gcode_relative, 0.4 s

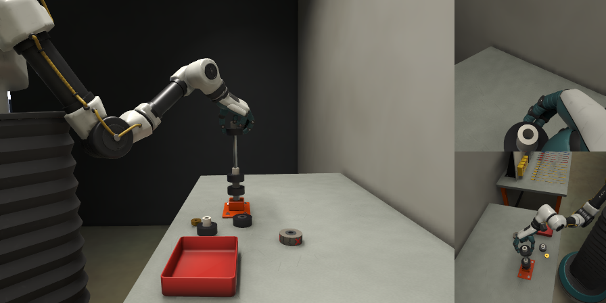R 584 -250 277, 29 37 -88, 79 -62 0, 51, tips 15 14 124, 24 80 125, 6 80 125, -10 43 56, -22 42 50. Base. Camera -146 -886 344, 73 67 -14, 67 -74 -3

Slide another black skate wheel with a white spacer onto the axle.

G91 G1 X-0.3 Y-0.1 Z-28.5 A0.0 B0.0 C0.0 S36.9
